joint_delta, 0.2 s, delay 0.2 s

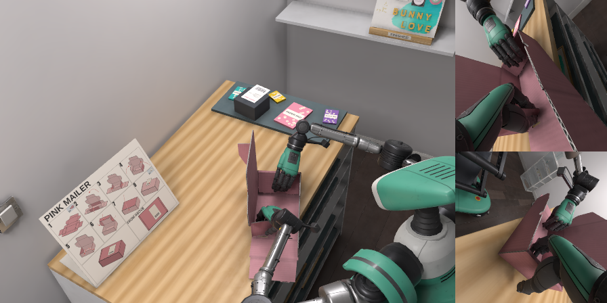R joints 89 17 -61 57 102 -87 -101, 614 -7 900, 31 22 -92, -66 75 -4, 63, tips 15 4 126, 21 81 125, 4 82 125, -12 99 122, -28 107 100. L joints 100 67 -92 131 51 -61 25, 504 174 879, 27 28 -92, -75 66 -2, 0, tips 12 -36 125, 20 -51 126, 5 -49 124, -12 -49 121, -27 -50 109. Torso joints 173. Base. Camera -221 809 2173, 60 -41 -69, -63 -77 -8

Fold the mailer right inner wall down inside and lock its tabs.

R498508490535464539518497t499501500i500497500m500499500r500500500l500499500 L487496485489498508494500t503481494i500509496m500501499r500500500l500500500 T499 B500500500
